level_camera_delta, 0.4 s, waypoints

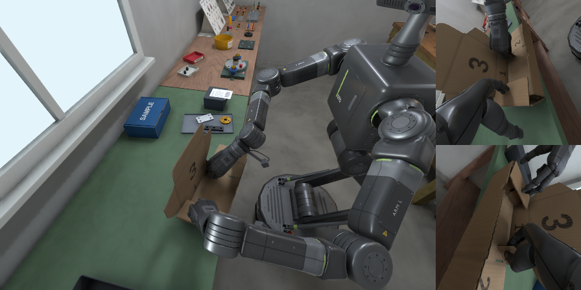R -15 659 441, -39 87 29, -63 -2 -78, 0, tips 13 43 120, 17 55 124, 5 53 122, -10 43 56, -22 41 51. L -45 601 213, -28 95 -10, 16 -6 -99, 89, tips 15 5 124, 23 -100 125, 7 -99 125, -10 -40 66, -21 -39 60. Base. Camera 1489, 0 74 67, 100 0 0

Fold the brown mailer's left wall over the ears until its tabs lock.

R500509504501501499500t507529483i503483492m499485491r500500500l500500500 L488508498516532505499t499500500i501503500m500500500r500499499l500500500 B500500500
